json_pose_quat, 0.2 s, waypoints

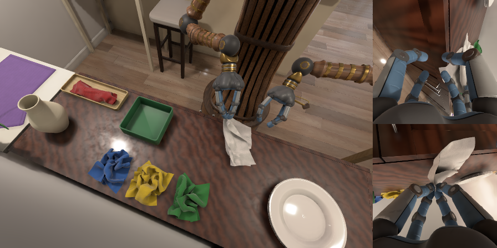R 597 -72 88, 71 30 -64, 34 64 69, 0, tips 0 -11 181, 13 3 182, -1 9 182, -10 -1 181. L 511 114 5, 74 -20 -64, 62 56 55, 53, tips 0 37 178, 37 0 179, 0 -37 179, -36 0 179. Base. Camera 1036 -112 745, -44 -15 -88, -35 93 2
{"right": {"position": [0.597, -0.072, 0.088], "rotation": [0.312, 0.306, 0.852, 0.290], "gripper": 0.000, "thumb": [0.000, -0.011, 0.181], "index": [0.013, 0.003, 0.182], "middle": [-0.001, 0.009, 0.182], "ring": [-0.010, -0.001, 0.181]}, "left": {"position": [0.511, 0.114, 0.005], "rotation": [0.412, 0.454, 0.782, 0.111], "gripper": 0.053, "thumb": [0.000, 0.037, 0.178], "index": [0.037, 0.000, 0.179], "middle": [0.000, -0.037, 0.179], "ring": [-0.036, 0.000, 0.179]}, "base": [0.000, 0.000, 0.000]}

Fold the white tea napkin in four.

{"right": {"position": [0.599, -0.080, 0.086], "rotation": [0.295, 0.354, 0.832, 0.309], "thumb": [0.000, 0.001, 0.174], "index": [-0.005, 0.000, 0.172], "middle": [0.000, -0.007, 0.174], "ring": [0.005, 0.000, 0.173]}, "left": {"position": [0.511, 0.110, 0.005], "thumb": [0.000, 0.036, 0.178], "index": [0.036, 0.000, 0.179], "middle": [0.000, -0.035, 0.179]}}
